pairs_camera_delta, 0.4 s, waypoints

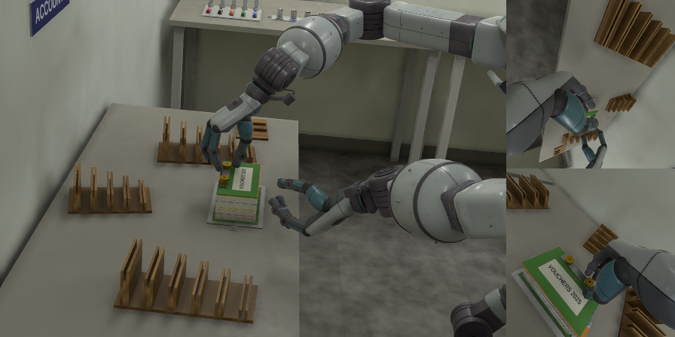R -64 -18 1943, -8 90 42, -94 7 -33, 26, tips 21 35 154, 34 82 155, 9 81 155. L 61 55 1685, -76 -43 49, 27 -89 -37, 22, tips 21 -37 153, 30 -80 155, 6 -79 155. Base. Camera 907, 8 -90 -42

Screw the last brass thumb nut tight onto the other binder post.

R: rotation rx=-0.2 ry=+1.3 rz=+0.6 grip=-23 thumb thumb_x=+0 thumb_y=+5 thumb_z=+0 index index_x=+0 index_y=-8 index_z=+0 middle middle_x=+0 middle_y=-7 middle_z=+0 | L: position x=-1 y=+1 z=+0 thumb thumb_x=+0 thumb_y=+0 thumb_z=+0 index index_x=+0 index_y=+0 index_z=+0 | base forward=+0 left=+0 turn_left=+0.0
